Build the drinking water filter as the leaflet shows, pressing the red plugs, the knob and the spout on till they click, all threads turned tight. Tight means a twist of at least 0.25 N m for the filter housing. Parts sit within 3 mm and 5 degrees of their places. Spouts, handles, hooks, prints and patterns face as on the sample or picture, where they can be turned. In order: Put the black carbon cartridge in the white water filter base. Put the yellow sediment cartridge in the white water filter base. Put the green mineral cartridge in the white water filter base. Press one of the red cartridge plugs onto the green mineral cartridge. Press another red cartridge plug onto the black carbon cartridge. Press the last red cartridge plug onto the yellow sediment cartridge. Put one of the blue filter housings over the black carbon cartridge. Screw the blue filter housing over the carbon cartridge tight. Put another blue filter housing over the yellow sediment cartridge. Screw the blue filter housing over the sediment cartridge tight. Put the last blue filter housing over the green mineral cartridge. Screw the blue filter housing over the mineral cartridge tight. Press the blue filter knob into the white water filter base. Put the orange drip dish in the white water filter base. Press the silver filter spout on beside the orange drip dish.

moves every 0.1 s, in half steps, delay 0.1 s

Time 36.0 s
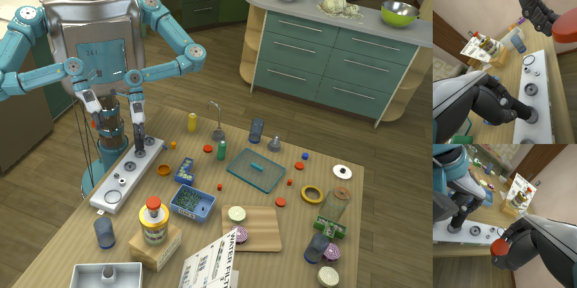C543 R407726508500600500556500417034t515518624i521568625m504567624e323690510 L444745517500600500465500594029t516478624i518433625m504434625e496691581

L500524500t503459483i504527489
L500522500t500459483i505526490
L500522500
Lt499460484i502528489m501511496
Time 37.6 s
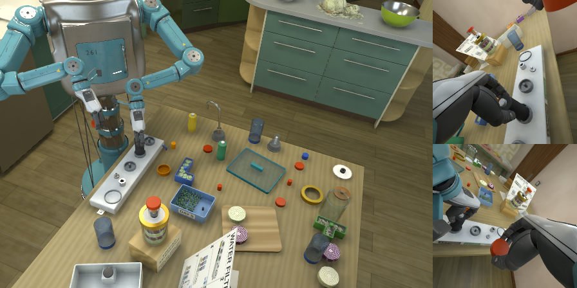C543 R406726509500600500556500417034t515518624i521568625m504567624e323690510 L443754516499600498465502594029t511478624i518434625m504433625e494695583

hold
L505516506t506468490i503521493m501510497e502500501
L505504506t502489498i502507498m501504499e504494498
L504502505t500501500i499500500m500499500
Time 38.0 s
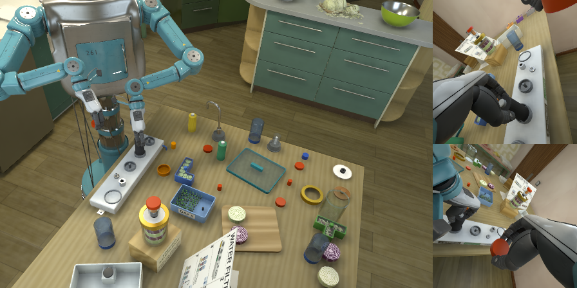C543 R406726509500600500556500417034t515518624i521568625m504567624e323690509 L443754516499600499465501594030t511478624i519434625m503433625e495694582

L502504504t499501500i499499500
L502504504t499501500i499499500m500499500
Lt500502500i499498500m500498500
Lt501505500i499495500m500494500
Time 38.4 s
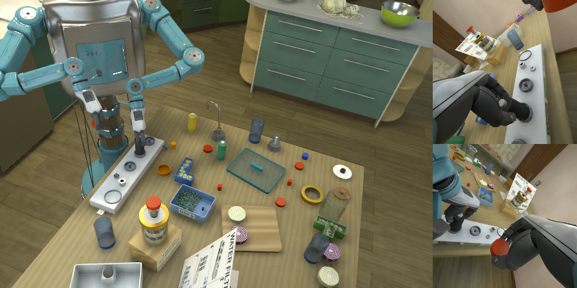C543 R407726509500600500556500417034t515518624i521568625m504567624e323690509 L443754517500600499465501594034t510481624i518431625m503431625e495694582

L502498501t503509500i501487500m501487500
L500472500t503511500i503482499m501484500
L503446502t503510500i503486500m501487500
L521438519
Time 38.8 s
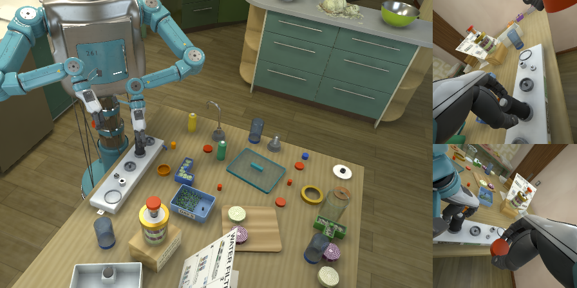C543 R407726509500600500556500417034t515518624i521568625m504567624e323690509 L443750517499600499465501594059t513491624i519416625m504417625e496692582

L539442538
L557462557500504500500i501500500e557466560
L568484568500508500500e563470582
L574500575503508500500e562478599
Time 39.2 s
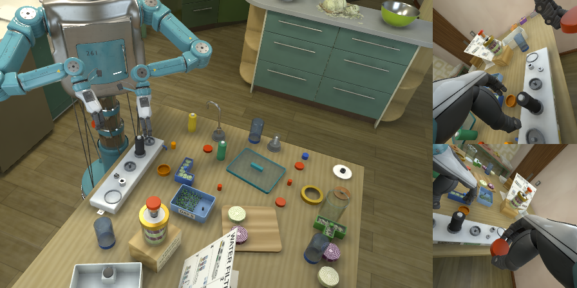C543 R407726508500600500556500417034t515518624i521568625m504567624e323690510 L453740526500600499467501594068t515495624i521412625m504412625e507686594

L574504575503506500500e553478604
L572506574500506500500e544474610
L572508574500506500500
L574508575502506501500
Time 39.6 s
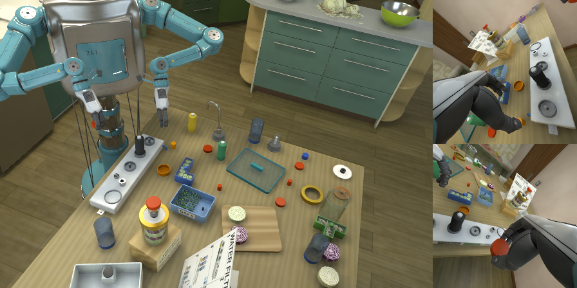C543 R407726508500600500556500417034t515518624i521568625m504567624e323690510 L468741542500600499472501596068t515495624i521412625m504412625e517680618

L575508573503506500500
L573508572501508498500
L572512574500508500500
L570516572500508500500
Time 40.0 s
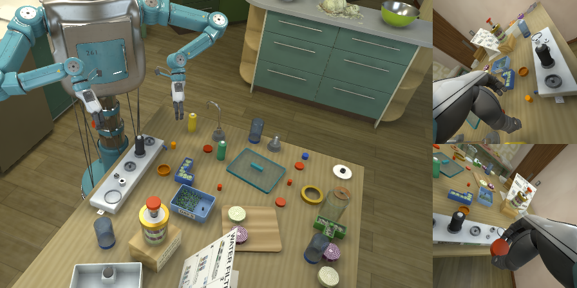C543 R407726508500600500556500417034t515518624i521568625m504567624e323690510 L484743558500600500477500597068t515495624i521412625m504412625e518672643

L565522566502506501500
L552530550502504501500
L536534535501504498500
Rt500521496m501492497 L519524518
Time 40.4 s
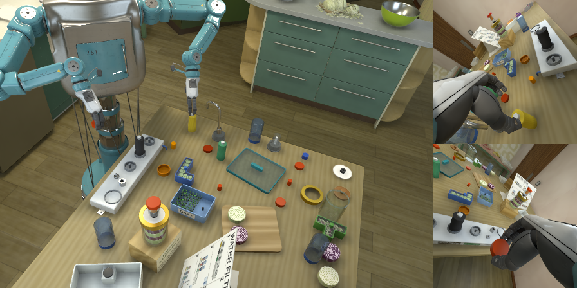C543 R407726509500600500556500417034t515518624i521568625m504567624e323690510 L496748571499600500481500598068t515495624i521412625m504412625e515667656

L506510505500500500500
hold
hold
hold
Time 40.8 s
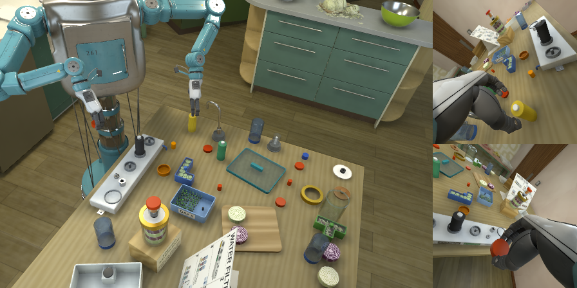C543 R407726508500600500556500417034t514518624i521568625m505567624e323690510 L498750572500600500482500598068t515495624i521412625m504412625e515667656

Rt502522495
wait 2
L500518500t501493500i500506500m500505500
L500536503
L500546503t500494500i500506500m500505500
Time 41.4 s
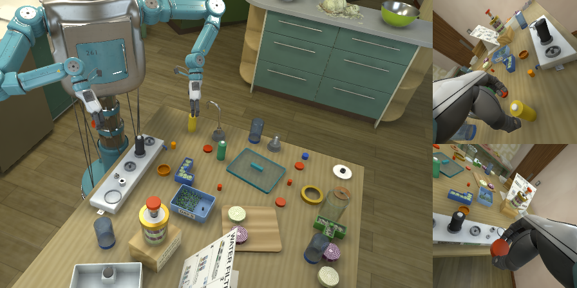C543 R407726509500600500556500417034t514518624i521568625m505567624e323690510 L498754572500600500482500598059t515491624i521416625m504416625e515668655

L500544500t500495500i500505500m500505500
Rt503522496m500493498 L500538500t500495500i500505500m500505500
L500528500i500505500m500505500
L500516500t500496500i500505500m500505500
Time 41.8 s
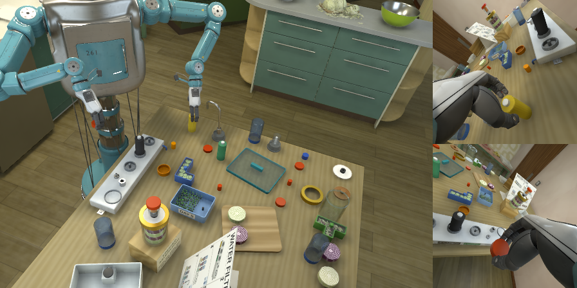C543 R407726508500600500556500417034t515518624i521568625m504567624e323690510 L498761572500600500482500598049t515486624i521422625m504421625e516671652

Lt500496500i500505500m500504500
Lt500496500i500505500m500504500
Lt500497500i500504500m500504500
Lt500496500i500504500m500504500
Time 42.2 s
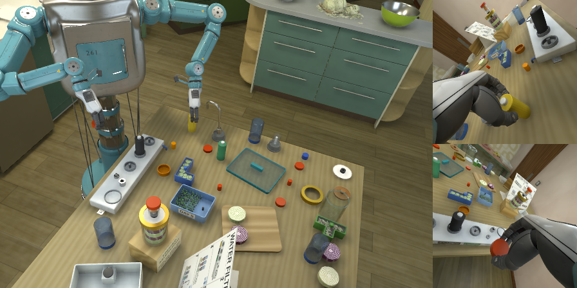C543 R407726509500600500556500417034t515518625i521568625m504567625e323690510 L498763572500600500482500598038t515481624i521428625m504427625e516672651

Li500504500m500504500
Lt500496500i500504500m500504500
Lt500501500i500499500m500504500
Li500499500m500504500
Lt500495499i500504499m500501500
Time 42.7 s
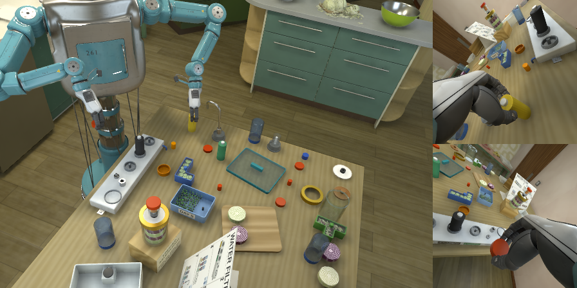C543 R407726508500600500556500417034t515518625i521568625m504567625e323690510 L498763572500600500482500598034t515480624i521430625m504432625e516672651

Lt501484497i500510498m500502499
Lt501483497i500510498m500502499
L500494500t501482496i499512497m500505498
L500470500t501482496
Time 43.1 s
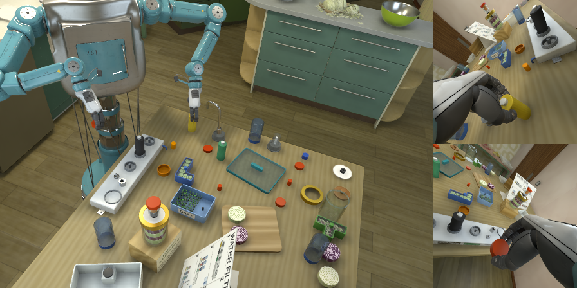C543 R407726508500600500556500417034t515518625i521568625m504567625e323690510 L498762572500600500482500598031t515477624i521431625m504432625e516672651

L497440498t502481496i499514497m500507498
L483416487t502481495i500514496
L466410476500502500500t502478494i500516495m501508497
L451428465500514500500t502475493i499517495
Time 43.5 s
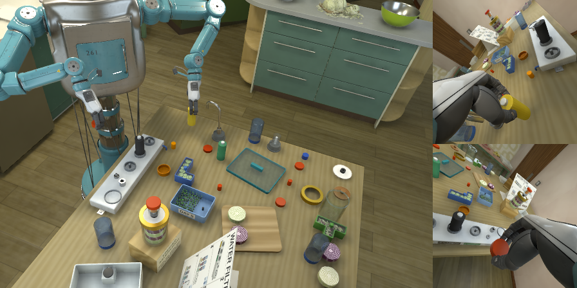C543 R407726509500600500556500417034t515518625i521568625m504567625e323690510 L494747570500600500482500598030t515477624i522432625m504432625e515667655

L445450457500526500500t502474492i499517495m501508497
L434468448500532500500
L425478444500536500500e516520424
L417488438500536500500e515518405
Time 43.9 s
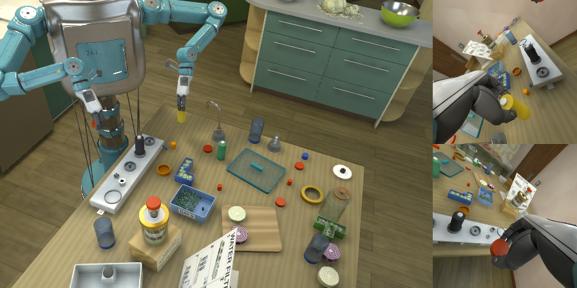C543 R407726509500600500556500417034t515518625i521568625m504567625e323690510 L482739561500600500500500600029t515477624i522432625m504432625e517670648

L415492434500536500500e508522395
L417498438500536500500e498524395
L421502441499536502500
L429504448499534502500
